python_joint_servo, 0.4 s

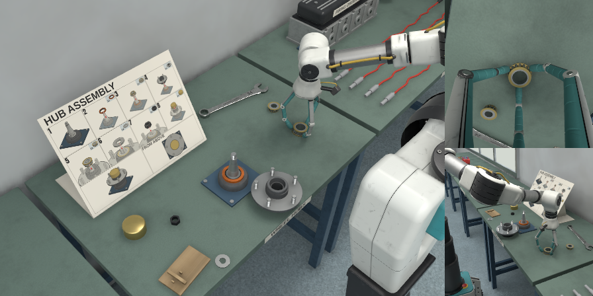R joints 55 63 -80 95 72 -70 -56, 518 -433 13, 0 0 -100, 0 100 0, 48, tips 0 -28 199, 28 15 200, -27 15 200. Torso joints 480. Base. Camera -103 490 1043, 51 -48 -72, -68 -73 0
arm.servo_j([0.954, 1.105, -1.394, 1.662, 1.249, -1.223, -0.982])
arm.gripper.move(0.048)
arm.move_thumb(0.000, -0.028, 0.199)
arm.move_index(0.028, 0.015, 0.200)
arm.move_middle(-0.027, 0.015, 0.200)
torso.move(0.480)
base.move(0.000, 0.000, 0.000)

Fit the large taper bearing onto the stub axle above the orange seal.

arm.servo_j([0.955, 1.105, -1.394, 1.664, 1.250, -1.226, -0.980])
arm.gripper.move(0.029)
arm.move_thumb(0.000, -0.010, 0.194)
arm.move_index(0.001, 0.001, 0.191)
arm.move_middle(0.000, 0.001, 0.191)
